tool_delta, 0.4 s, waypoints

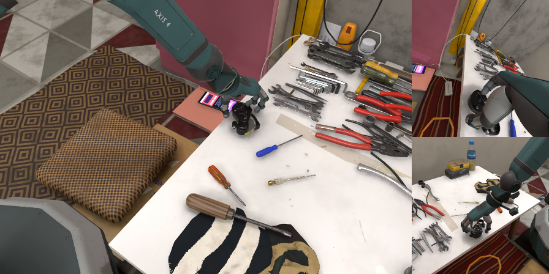R 83 658 645, -6 100 7, 92 2 39, 55, tips 15 12 124, 17 72 108, 3 93 126. Camera 1086, 0 76 64, 100 0 0

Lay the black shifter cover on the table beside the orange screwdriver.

R502500484499500499499t500500500i499501500m500500500
